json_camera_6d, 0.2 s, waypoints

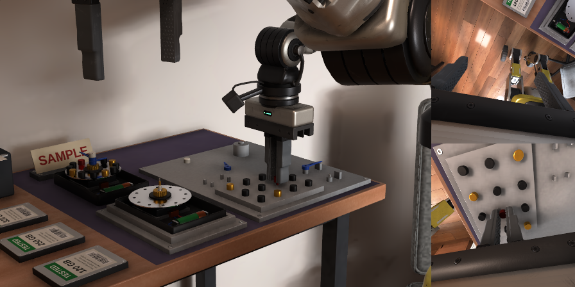R 102 50 1165, 1 96 28, -65 -21 73, 11. L -85 -88 738, 1 96 28, 57 -24 79, 110. Base. Camera 1266, -1 -96 -28
{"right": {"position": [0.102, 0.050, 1.165], "rotation": [-0.761, 0.192, -0.619, -0.648, -0.209, 0.732], "gripper": 0.011}, "left": {"position": [-0.085, -0.088, 0.738], "rotation": [-0.820, -0.156, 0.550, 0.572, -0.238, 0.785], "gripper": 0.110}, "base": [0.000, 0.000, 0.000]}

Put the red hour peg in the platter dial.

{"right": {"position": [0.077, 0.034, 1.153], "rotation": [-0.761, 0.192, -0.620, -0.649, -0.209, 0.732], "gripper": 0.008}, "left": {"position": [-0.085, -0.089, 0.738], "rotation": [-0.821, -0.157, 0.550, 0.572, -0.238, 0.785], "gripper": 0.110}, "base": [0.000, 0.000, 0.000]}
